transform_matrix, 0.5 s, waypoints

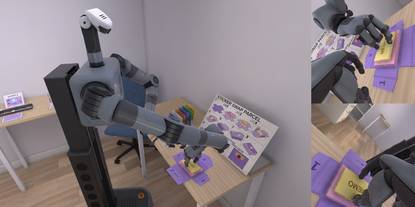R 476 -97 39, -11 17 -98, -94 -34 5, 24, tips 17 17 123, 26 71 124, 6 44 65, -13 42 58. L 422 12 55, 29 21 -93, -93 28 -22, 17, tips 17 -23 108, 26 -70 109, 6 -44 75, -13 -40 67. Base. Camera 300 -827 852, 0 86 -50, 100 -3 -5
right matrix: 0.329 -0.938 -0.113 0.476 -0.924 -0.344 0.168 -0.097 -0.196 0.049 -0.979 0.039; gripper: 0.024; thumb: 0.017 0.017 0.123; index: 0.026 0.071 0.124; middle: 0.006 0.044 0.065; ring: -0.013 0.042 0.058
left matrix: -0.214 -0.934 0.287 0.422 -0.937 0.279 0.209 0.012 -0.276 -0.225 -0.935 0.055; gripper: 0.017; thumb: 0.017 -0.023 0.108; index: 0.026 -0.070 0.109; middle: 0.006 -0.044 0.075; ring: -0.013 -0.040 0.067
base: 0.000 0.000 0.000

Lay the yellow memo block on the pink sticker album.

right matrix: 0.329 -0.938 -0.111 0.474 -0.924 -0.344 0.167 -0.098 -0.195 0.048 -0.980 0.037; gripper: 0.008; thumb: 0.017 0.020 0.123; index: 0.026 0.068 0.124; ring: -0.014 0.042 0.058
left matrix: -0.214 -0.934 0.287 0.422 -0.937 0.279 0.209 0.012 -0.275 -0.224 -0.935 0.055; gripper: 0.018
